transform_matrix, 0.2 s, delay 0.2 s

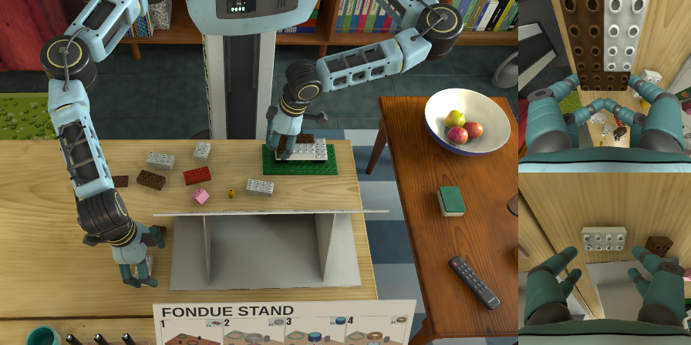R 583 -341 50, 6 20 -98, -96 28 0, 73, tips 18 -44 132, 19 45 131, -19 44 131, -19 -44 131. L 344 -1 73, -4 -20 -98, 98 -21 0, 56, tips 19 35 130, 19 -37 131, -19 -6 124, -19 4 124. Base. Camera 1024 -238 1001, -54 16 -83, 23 97 4
right matrix: -0.277 -0.959 0.060 0.583 -0.937 0.283 0.203 -0.341 -0.212 0.000 -0.977 0.050; gripper: 0.073; thumb: 0.018 -0.044 0.132; index: 0.019 0.045 0.131; middle: -0.019 0.044 0.131; ring: -0.019 -0.044 0.131
left matrix: 0.202 0.978 -0.042 0.344 0.958 -0.206 -0.198 -0.001 -0.202 0.000 -0.979 0.073; gripper: 0.056; thumb: 0.019 0.035 0.130; index: 0.019 -0.037 0.131; middle: -0.019 -0.006 0.124; ring: -0.019 0.004 0.124
base: 0.000 0.000 0.000

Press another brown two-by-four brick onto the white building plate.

right matrix: -0.277 -0.959 0.059 0.584 -0.937 0.283 0.203 -0.341 -0.211 0.001 -0.978 0.029; gripper: 0.072
left matrix: 0.200 0.979 -0.046 0.343 0.957 -0.205 -0.207 0.000 -0.212 -0.002 -0.977 0.073; gripper: 0.043; thumb: 0.019 0.032 0.130; index: 0.019 -0.032 0.131; middle: -0.019 -0.005 0.124; ring: -0.019 0.004 0.123
